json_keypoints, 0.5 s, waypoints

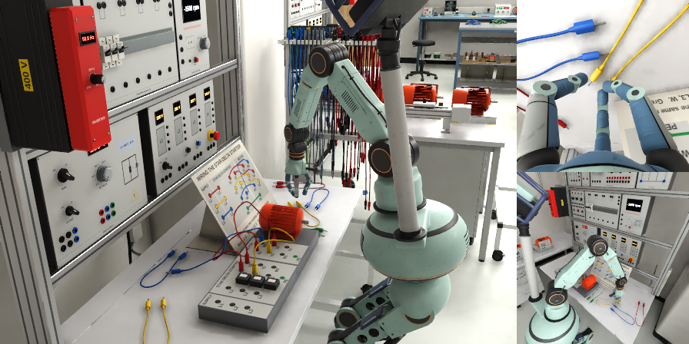R 346 -233 57, 0 0 -100, 71 71 0, 19, tips 0 -34 147, 7 4 147, -9 5 146. Base. Camera -184 1589 881, 33 -87 -36, -94 -34 -3
{"arm": {"points": [345.6, -233.4, 177.0, 332.1, -246.9, 56.9, 359.4, -219.7, 57.0], "thumb": [0.0, -33.7, 146.7], "index": [6.8, 4.2, 146.6], "middle": [-8.9, 4.9, 146.5]}, "base": [0.0, 0.0, 0.000]}

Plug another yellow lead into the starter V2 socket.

{"arm": {"points": [339.1, -227.1, 130.5, 326.3, -241.1, 10.5, 352.4, -213.5, 10.5], "index": [6.8, 4.3, 147.0], "middle": [-8.8, 5.0, 146.4]}}
